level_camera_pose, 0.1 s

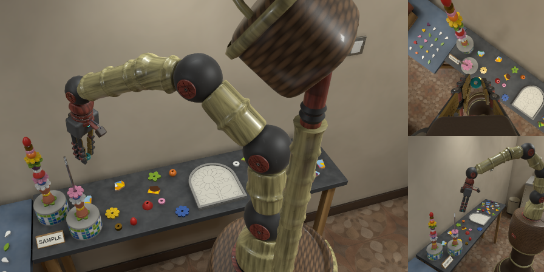R -402 913 1006, -16 98 13, 57 -1 82, 29. Base. Camera 2047, -1 64 77, 100 1 0
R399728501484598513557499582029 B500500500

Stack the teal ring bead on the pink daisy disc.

R388724500484598514565499576019
